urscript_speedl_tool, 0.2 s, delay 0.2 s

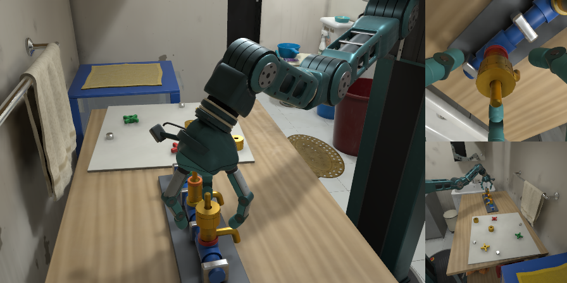R -7 388 503, 0 100 0, 85 0 52, 77, tips 0 -46 152, 40 23 153, -41 23 152. Base. Camera 504, 0 46 89, 100 0 0

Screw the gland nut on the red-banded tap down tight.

speedl(in_tool([0.020, 0.067, -0.002, 0.00, 0.00, 0.00]), a=5)
rq_move(123)
set_thumb([0.000, 0.000, 0.000])
set_index([0.000, 0.000, 0.000])
set_middle([0.000, 0.000, 0.000])
set_base([0.000, 0.000, 0.00])
